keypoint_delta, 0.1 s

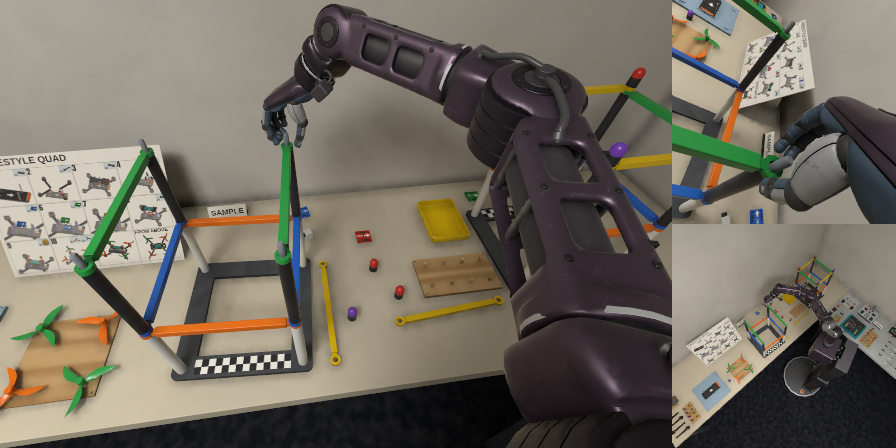R -87 332 512, 0 100 0, -96 0 27, 25, tips 13 21 104, 17 59 105, 4 59 105, -11 55 102, -24 58 92. Base. Head -23 47. Camera 1479, 0 73 68, 100 0 0

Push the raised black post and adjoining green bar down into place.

R500487500503499498495499500t500499500i500501500m500501500r500504500l501503500 B500500500 E500501
